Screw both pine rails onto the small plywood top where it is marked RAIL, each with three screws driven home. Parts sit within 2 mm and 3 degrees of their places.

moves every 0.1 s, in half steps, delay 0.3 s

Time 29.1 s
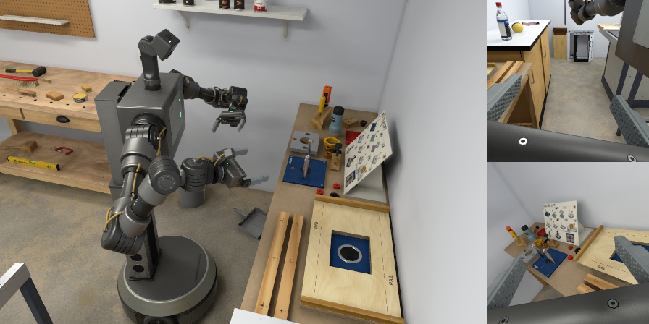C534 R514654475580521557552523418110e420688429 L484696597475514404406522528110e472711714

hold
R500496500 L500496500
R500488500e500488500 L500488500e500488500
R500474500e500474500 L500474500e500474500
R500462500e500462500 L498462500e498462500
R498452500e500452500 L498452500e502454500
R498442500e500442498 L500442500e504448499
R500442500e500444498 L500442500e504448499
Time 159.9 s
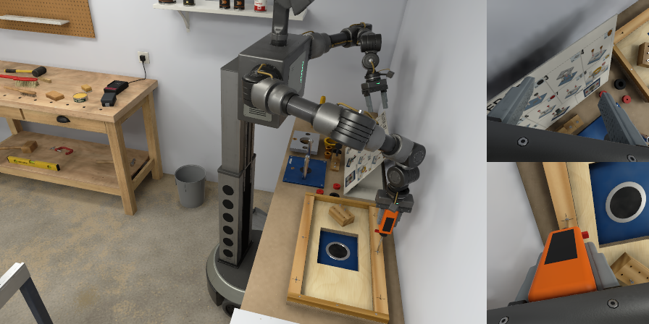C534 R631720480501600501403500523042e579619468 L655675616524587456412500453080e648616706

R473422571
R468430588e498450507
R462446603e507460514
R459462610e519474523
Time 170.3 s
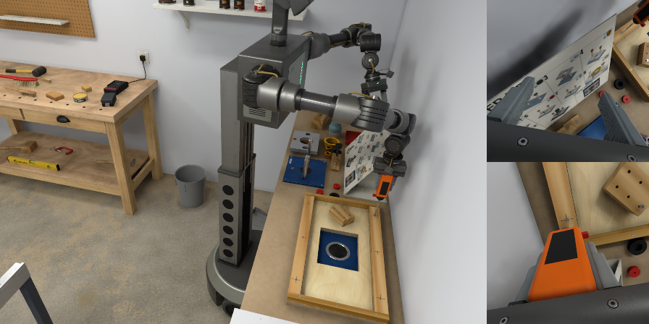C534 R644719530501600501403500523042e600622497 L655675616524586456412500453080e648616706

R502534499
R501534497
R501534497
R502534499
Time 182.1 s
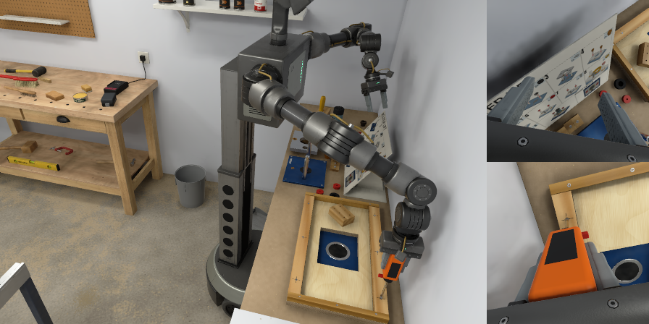C534 R619719431501600501403501523042e571627461 L655675617524586456412500453080e648616706

hold
R500538500
R500538500
R500540500
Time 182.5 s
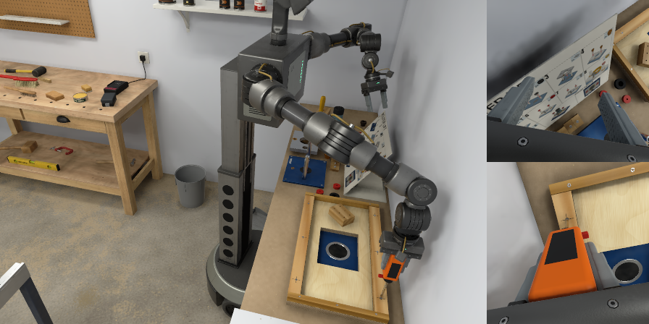C534 R619719431501600501403500523042e572628462 L655675617524586455412500453080e648616706

hold
hold
hold
R499538498
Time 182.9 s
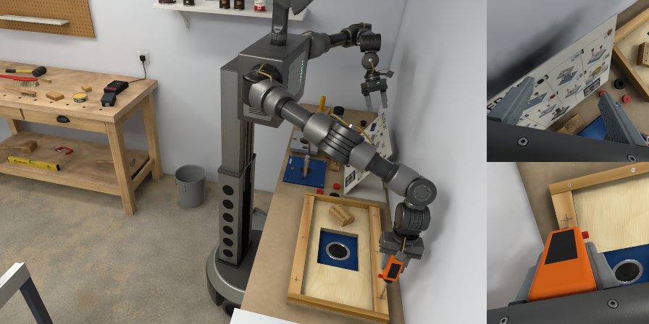C534 R619719431501600501403500523042e571628462 L655675617524586456412500453080e648616706

R499538498
R499540498
hold
hold
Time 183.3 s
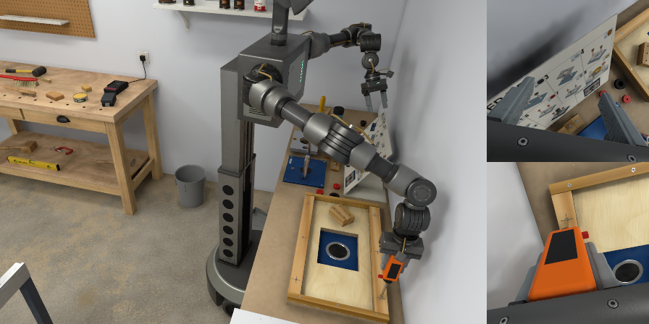C534 R619720431501600501403500522042e572628462 L655675617524586456412500453080e648616706

hold
hold
R500518500 L495502468500500500506
R501498502 L483502440e530474442
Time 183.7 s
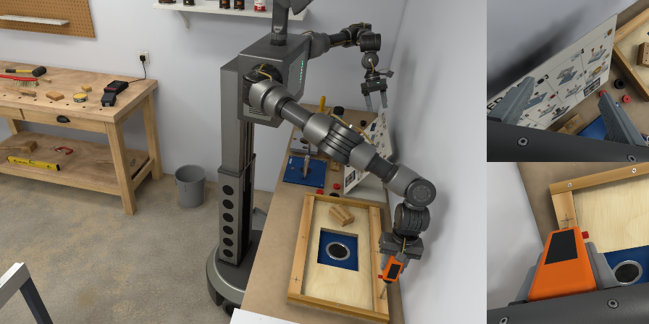C534 R619720431501600501402500521042e572628462 L655675617524586455412500453080e648616706

R500476500 L468502412e544450397
R498454505 L457500397503500501500e548438368
R490434527503500501500 L444502392e543446342
R481428554500498506500 L442504391e529448332
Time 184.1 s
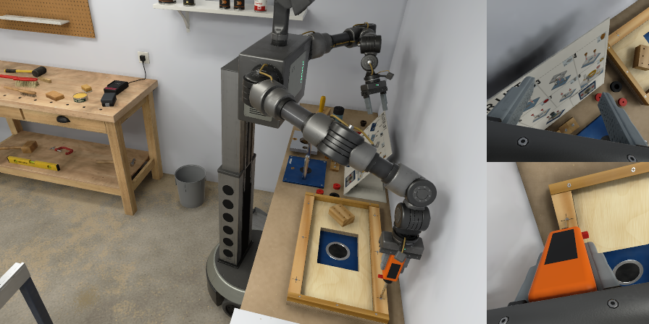C534 R619720431500600501403500523042e570627461 L653675609524586455412500453080e651615701

R474432582500496511500 L444514391e515464329
R472444599500496511500e472446487 L447526389
R471452610500498511500e478442493 L449542389
R473454614499498509500e490442501 L451554392
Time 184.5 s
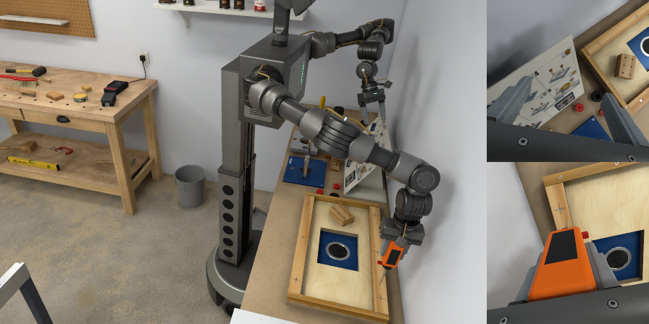C534 R617708437498600503403498523042e566619457 L643676587523587456412500453086e659603671

R476456617498502507500e499444509 L452564402
R479458618499504504500e505450513 L453574411
R482462617502504499500e504462511 L458584417
R488472608502504493500e497480503 L461590421
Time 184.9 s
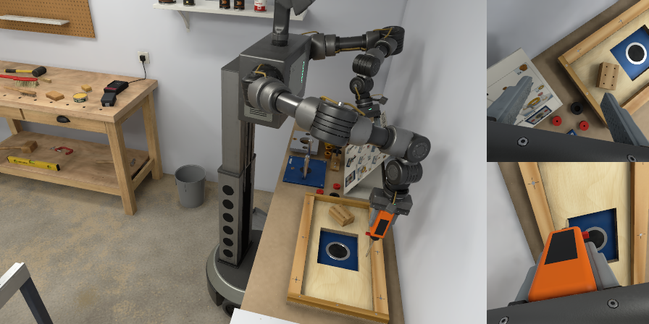C534 R612699456493600502403492522042e561608455 L634683567523587457412500453086e658604638

R493484587503502486500e490492497 L464594424
R498494565503500484500 L464598424
R498496537 L467600425e457604445
R499498515502500495500 L465600426
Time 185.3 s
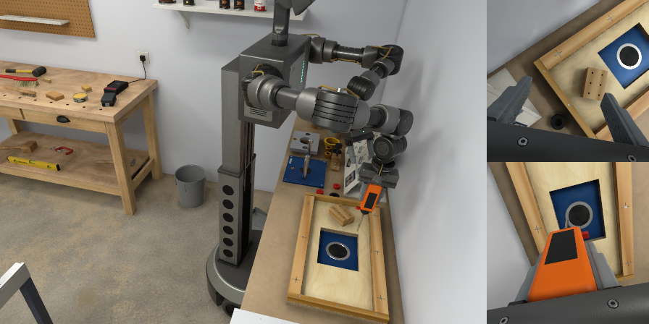C534 R609692481495600501403494524042e561600457 L624702548523587456412500453086e653618617

L467594431
L471586436
L477570447
R499498503 L482552462
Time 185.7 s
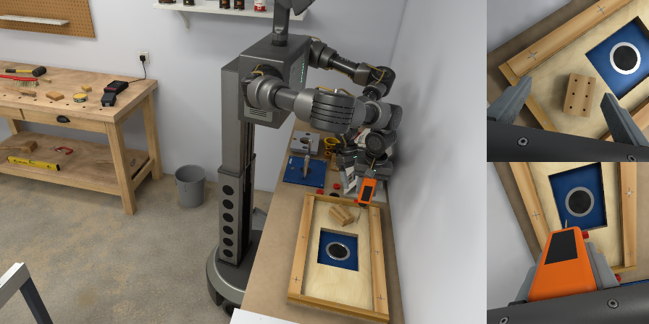C534 R609691487501600503403500524042e559600456 L617721532523587457412500453086e644637604

L491528482
hold
hold
hold
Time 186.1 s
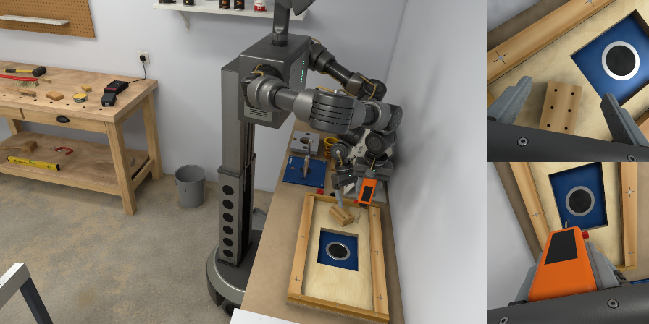C534 R609691487501600503403500524042e559600456 L612733523523587456412500453086e635648596

hold
hold
hold
L501502502
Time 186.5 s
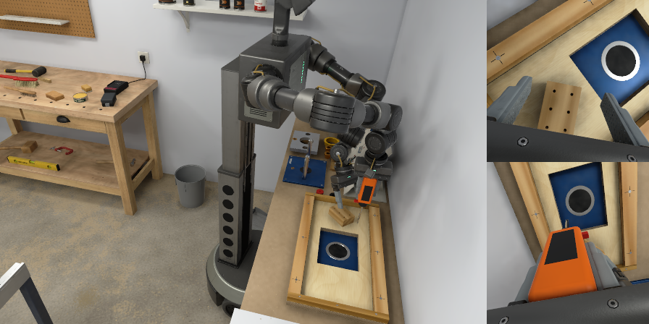C534 R609691487501600503403500524042e559600456 L612735522523587456412500453086e634649596

L503502501
hold
hold
hold
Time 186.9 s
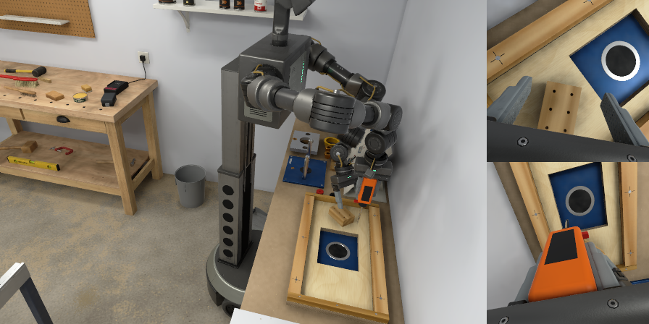C534 R609691487501600503403500524042e559600456 L612735522523587456412500453086e634649596

L497522503
L497546503
L496562506
L498562505
L498558505
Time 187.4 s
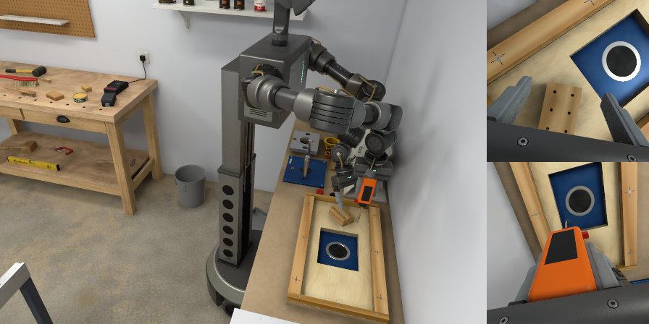C534 R609691487501600503403500524042e559600456 L613736522523587456412500453086e634650596

L499550503
L498542501e485542512
L500532500500498500500
L499520503
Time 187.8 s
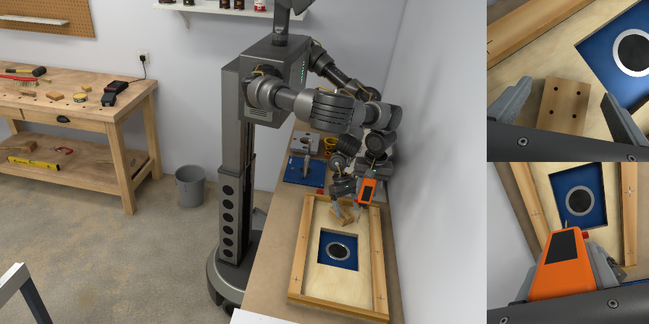C534 R609691487501600503403500524042e559600456 L612748523523587456412500453086e631658597

L501506502
hold
L500500500499500498460
L500498500499500498460
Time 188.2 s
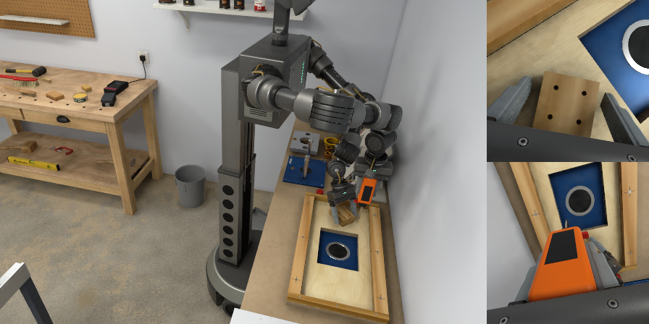C534 R609691487501600503403500524042e559600456 L612755523523587457412500452086e629664599

L498498501500500500460
L501498502500500500460
L500500500500500500460
L501500502500500500490
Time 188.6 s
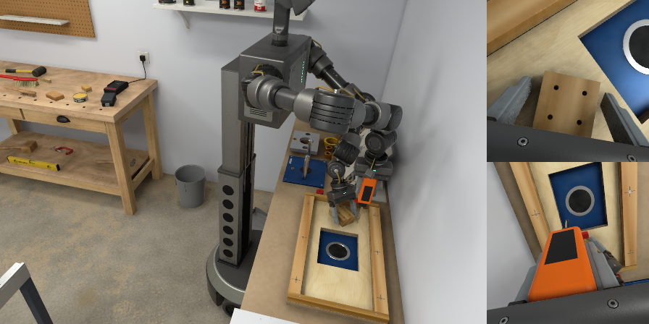C534 R609691487501600503403500524042e559600456 L612756523524587456412501452081e629664599

L500500500500500500490
L500500500500500500490
L500500500
hold
hold
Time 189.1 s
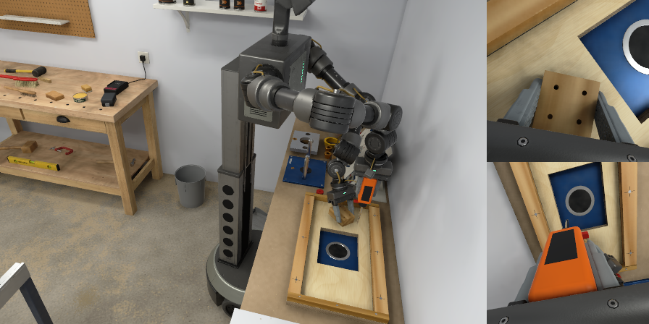C534 R609691487501600503403500524042e559600456 L612755523524587457412500452060e629664599

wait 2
L500478500
L501454502
L502428506
L502414516
L514406544
L525406576
